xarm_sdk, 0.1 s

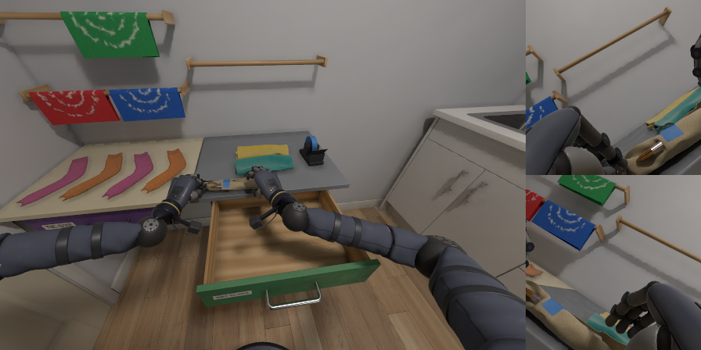R 595 37 842, 62 42 -66, 61 26 75, 36, tips 15 21 125, 21 72 125, 4 73 125, -13 73 122, -27 75 109. L 589 210 838, 74 -19 -64, -63 10 -77, 0, tips 14 -42 125, 21 -49 125, 4 -53 126, -12 -48 121, -28 -49 109. Base. Head 0 39. Camera 136 0 1257, 78 0 -63, 0 -100 0
right.set_servo_cartesian([595.2, 37.4, 842.3, 131.3, -5.2, 119.4])
right.set_gripper_position(323)
right.move_thumb(14.8, 20.9, 124.6)
right.move_index(21.5, 72.1, 125.3)
right.move_middle(3.9, 72.8, 125.4)
right.move_ring(-12.5, 73.2, 121.5)
right.move_little(-27.4, 74.7, 109.3)
left.set_servo_cartesian([588.7, 210.3, 837.6, -129.8, -2.6, -102.4])
left.set_gripper_position(0)
left.move_thumb(13.6, -41.8, 124.7)
left.move_index(20.9, -49.3, 125.3)
left.move_middle(3.7, -52.6, 125.6)
left.move_ring(-12.2, -48.2, 121.4)
left.move_little(-27.8, -49.3, 109.3)
base.move(0.0, 0.0, 0.0)
head.move(0.0, 39.0)

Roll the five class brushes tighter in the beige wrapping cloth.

right.set_servo_cartesian([586.8, 27.7, 845.8, 132.9, -5.5, 120.8])
right.move_thumb(14.8, 20.3, 124.5)
right.move_index(21.0, 71.6, 126.0)
right.move_middle(3.9, 72.4, 125.7)
right.move_ring(-13.0, 72.6, 122.1)
right.move_little(-27.2, 74.3, 109.4)
left.set_servo_cartesian([590.8, 210.4, 838.4, -129.7, -2.6, -102.4])
left.move_thumb(16.0, -51.8, 121.5)
left.move_index(20.2, -44.8, 123.2)
left.move_middle(4.1, -48.9, 124.0)
left.move_ring(-12.2, -48.1, 121.5)
base.move(-0.1, 0.0, 0.0)
